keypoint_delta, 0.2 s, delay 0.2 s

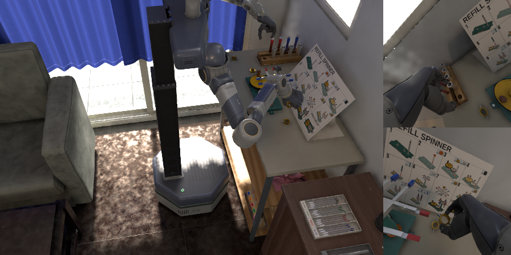R 458 1123 1131, -1 97 26, 100 0 1, 14, tips 15 26 124, 16 66 125, 7 44 65, -10 41 57, -22 40 52. L 400 1047 1587, 0 100 0, -99 0 -15, 32, tips 15 -14 125, 15 -79 125, 6 -44 74, -10 -40 66, -21 -39 60. Base. Camera 2069, -1 75 66, 100 2 0

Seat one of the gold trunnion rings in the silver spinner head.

R539440555502499497474499504t502519494i503481494m500501498r500501499l500501499 L499500500496500500505500501t500500500i500500500m500500499r500500500l500500500 B500500500
